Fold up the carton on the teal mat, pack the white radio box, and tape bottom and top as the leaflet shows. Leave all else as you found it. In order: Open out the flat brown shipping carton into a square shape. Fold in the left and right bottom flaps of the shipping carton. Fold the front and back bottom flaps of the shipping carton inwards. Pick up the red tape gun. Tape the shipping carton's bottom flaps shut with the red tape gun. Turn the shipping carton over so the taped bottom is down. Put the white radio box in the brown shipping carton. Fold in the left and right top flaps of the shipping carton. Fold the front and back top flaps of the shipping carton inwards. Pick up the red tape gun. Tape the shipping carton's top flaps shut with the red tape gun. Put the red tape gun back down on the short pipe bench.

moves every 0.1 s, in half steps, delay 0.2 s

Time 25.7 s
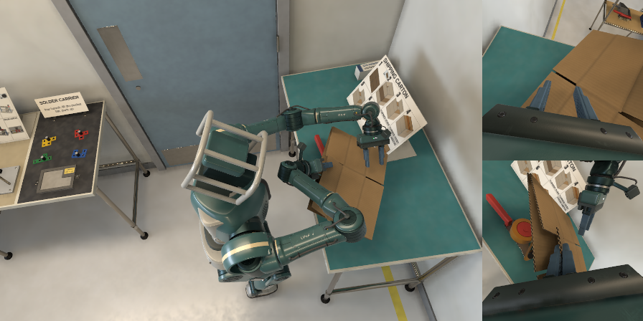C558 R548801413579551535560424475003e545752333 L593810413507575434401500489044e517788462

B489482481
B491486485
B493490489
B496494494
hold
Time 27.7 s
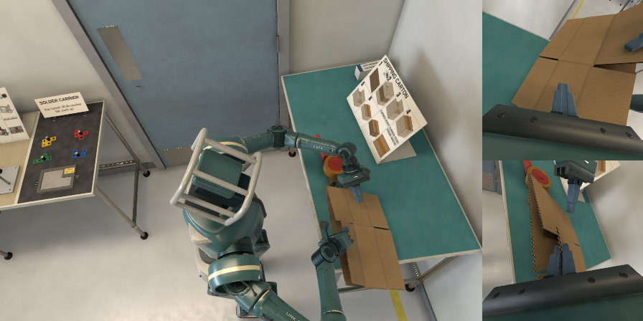C558 R559831357549555567571430506002e521772252 L576838393524571434406501466000e497811462

R514522462501494485500e452550468 L493530497
R506498490499500496500e489512494 L490528502
R503460522498500511500e519478510 L483516514496500499500
R502432538498500521500e537448521 L476500524493500495500
R501418541499500523500 L473486524491500496500
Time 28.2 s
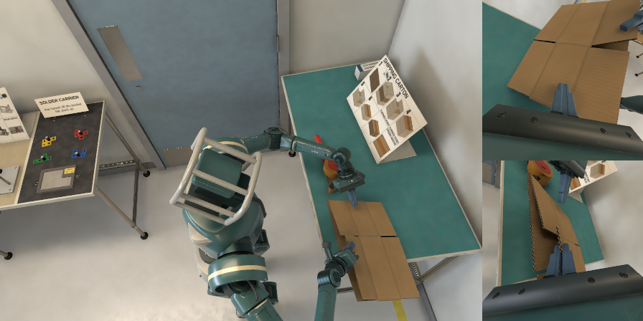C558 R562830353548554569569428509002e513782245 L573844394524570432406500466000e494814463

R502412538498498521500 L471476519491500498500
R502410536500498520500 L472472512493500497500
R502406536502498520500 L469468509493500497500
R503406540503498524500 L459468501491502498500
R506404548502500528500e527436547 L450464495489502496500
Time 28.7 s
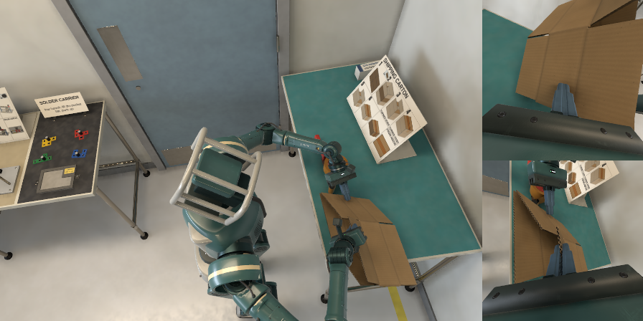C558 R563810362537564567581442511002e522764253 L566838398526564428406500466000e485814471

R508408556499500533500e534444562 L444464486489500496500
R509418559499500535500 L446464479489498496500
R509442559499500535500 L459468472489494496500
R508466558499502535500 L473474469489488496500
R508486558499502535500 L481474467489482494500
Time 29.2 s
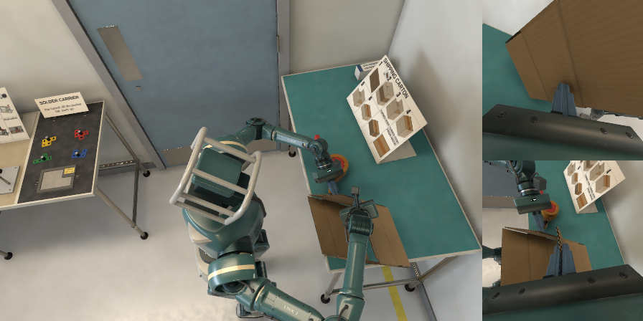C558 R566789376515575565594469513002e531752270 L553829394530556423407500464000e475813477

R508500558499502535500 L487472470489480494500
R510514557499500533500 L499472478489480494500
R510522557499500533500 L512474489488480492500
R510526555498502535500 L520478500488480492500
R507526550495502534500 L515484513490484494500
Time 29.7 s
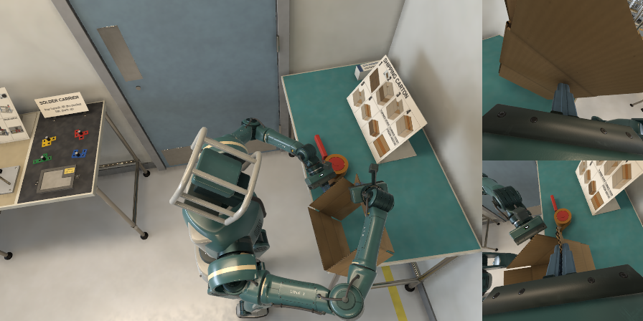C558 R569789391492577563599499514002e539754290 L551822388546546424415500448000e470815477

R503520532 L480502539500502500500
L449514566511520506500
R498506498498500502500 L443516584516528509500
R505506497500500502500 L457512593514528509500
R523514495500500498500 L475506600512526508500
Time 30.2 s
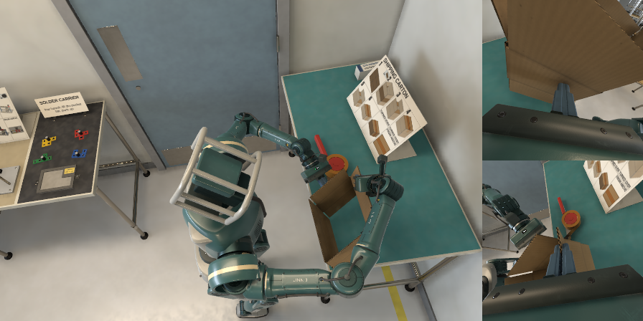C558 R569792398481576562598514513002e540758300 L545822400542549424412501452000e461806485

R541522491500500492500 L488500593511522506500
R547526492500500492500 L494498557
R550528493498502492500
R548528494498502492500 L498500502
R547530498500502492500
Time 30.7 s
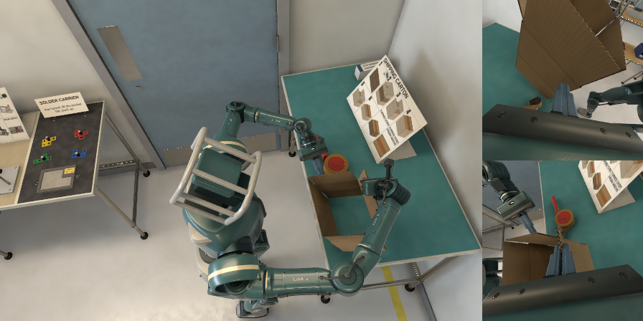C558 R579797396485577562599509513002e541761303 L542823418529556422406500465000e457798490

R545534500502500491500
R544538505502500489500
R542538507501502487500
R538534506503502487536
R524522505502502489500
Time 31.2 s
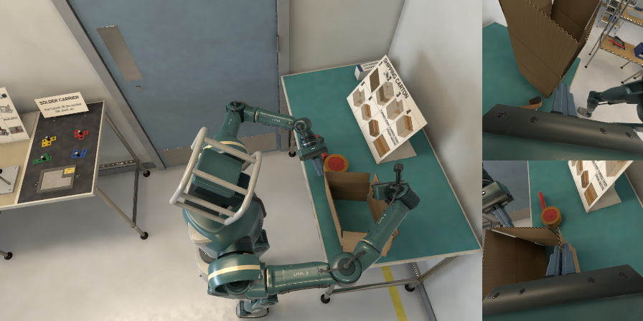C558 R591806396491578562599500513002e541766310 L542823418529556422406500465000e457798490

R509508502
hold
R500498498500500500500
hold
hold
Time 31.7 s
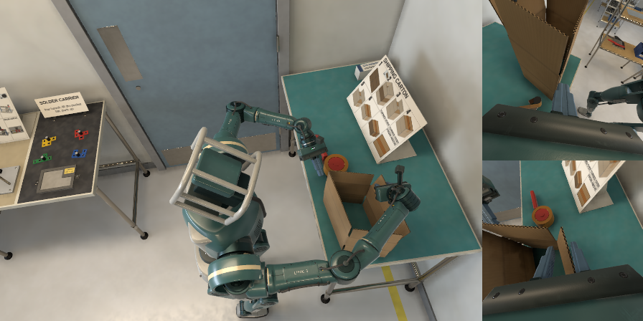C558 R594809397495578563599496513039e541767311 L542823418529556422406500465000e457798490

hold
R500450498500502500540 L534476515504496520500e552520485
R499404494498508502540 L572448529510492537500
R497394478491524506540 L594430528512486534500
R493420459487542513540e490422455 L598428519512480518500
R491442449483552514540e487428450 L603426504513474493500
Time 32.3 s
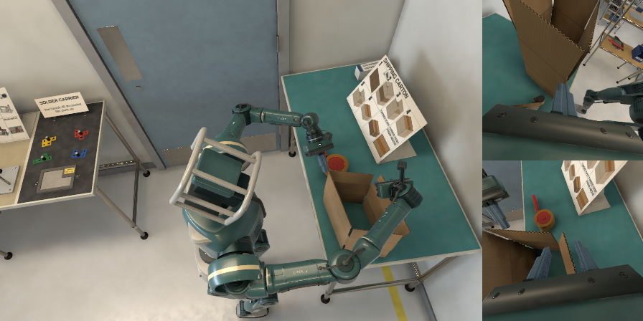C558 R594794395499579561600498505060e540758309 L554814423522565427410485460000e474800485

R490460447483556516540 L605428491514470472500
R488482447481556516532 L570454491509478474500
R490496445481556516500 L530480496
R488508447481554514500
R488516447483554516500
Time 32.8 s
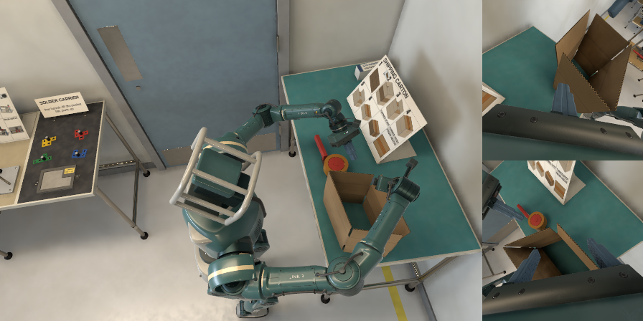C558 R591785381514589544589508455105e537743298 L574800422542567439418499443000e488796480

R488524445483554516500
R488528445481556516500
R488530445481556514500
R486530446481554514500
R486530444481554516500
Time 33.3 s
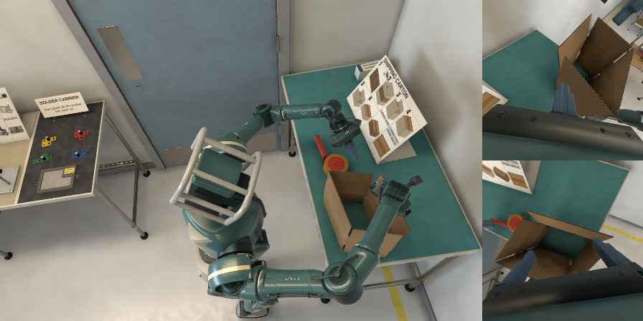C558 R588791366518596520555507417110e534737294 L574800422542566438418500443000e487796480

R485528448483552516500e493486506
R489518468488536509500
R495506489495514503500
hold
L500500500
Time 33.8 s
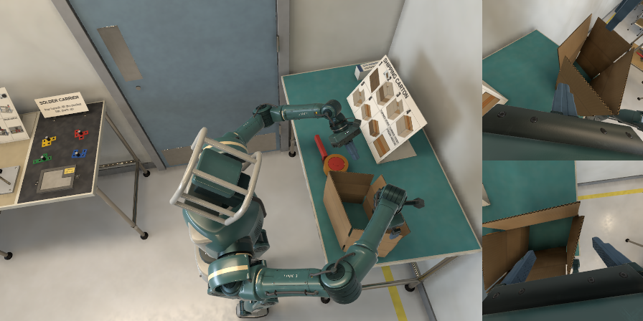C558 R585796356513599502521500402110e532734295 L574800422542566438418500443000e487796480

R500504500 L500502498
R498526500 L503520487
R498552500500502500500 L509540474
R499560506 L510550463500502500500
R501550514500502500500 L508550463
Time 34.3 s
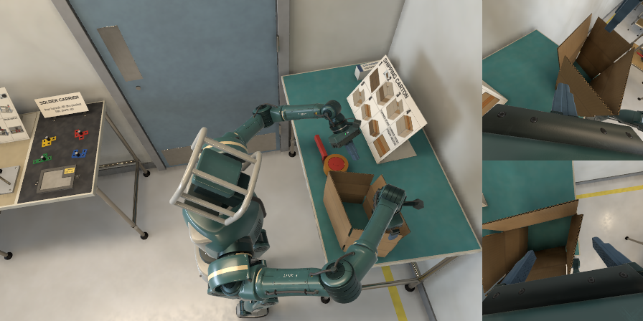C558 R585800356513599502521499402110e533736295 L574803420542566438418500443000e488798479

R502526528 L502532463502502500500
R506508538 L498512462
R507502541 L496502462502500502500
R505506542 L496506462
R504510544 L498510462502500502500
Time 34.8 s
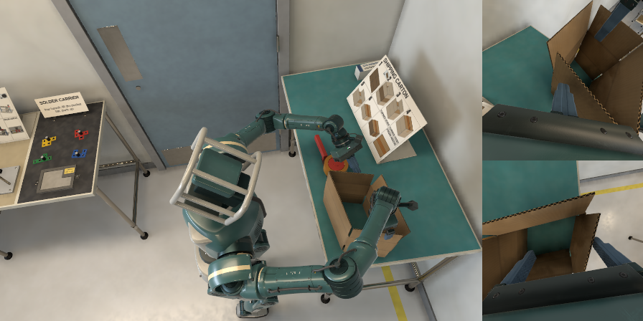C558 R586808362513599502520499402110e536740302 L575811410542567438417500444000e490801475

R504514544 L502516461503502503500
R501512534 L504522464503502503500
R501506522 L508528472503500503500
R499506515 L507536478505500503500
R499508513502500502500 L507542486
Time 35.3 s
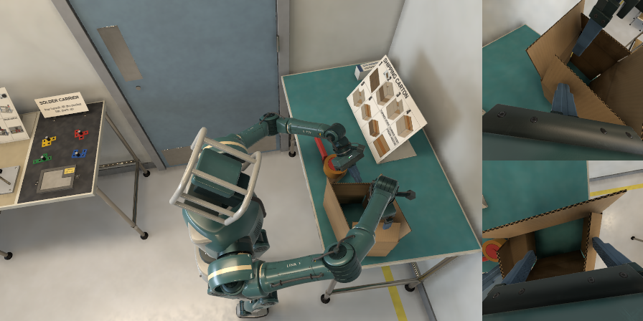C558 R587811371513599501520499402110e537743310 L576813402541569440417500444000e494803472

R499508513 L505550495505500505500
R499510513 L503556503
R502508510 L501552506506500507500
hold
hold
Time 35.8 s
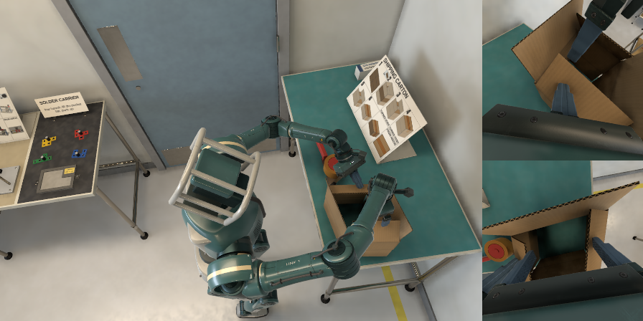C558 R586812373513599502520499402110e537744312 L577817399541569440417501444000e495804470

R503504503 L499544504
R504504501502502500500
R520502479502516500500
R535504455500534502500
R539522446500534502500
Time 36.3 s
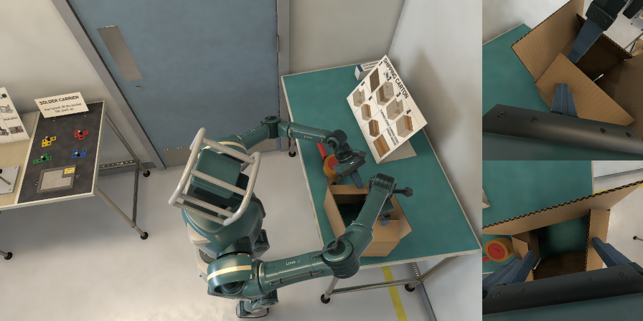C558 R587811372513599502515500401110e537744311 L577817399541568440417501444000e495804470

R531542456500522502500
R520546477500510502500
R508536500
R492520508
R476514503
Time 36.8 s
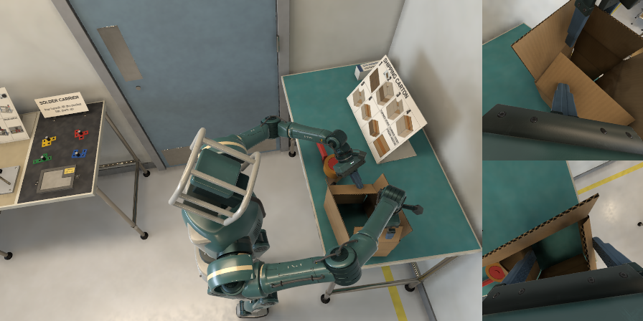C558 R593818363512599499497500400110e538748309 L577817399541569440417501444000e495804470

R467508499 L498540500
R467508499e493478479 L500538498
R467506501 L499536496
R464506502 L501534494
R464506504 L501530494
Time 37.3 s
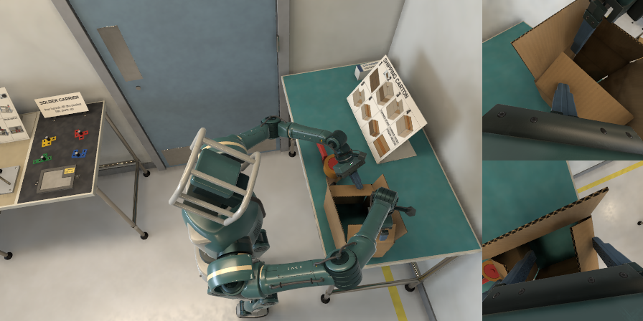C558 R585820363513599498497499400110e537743305 L577819399540570441417501444000e495804470

R466506505 L501526494
R477506505
hold
hold
hold
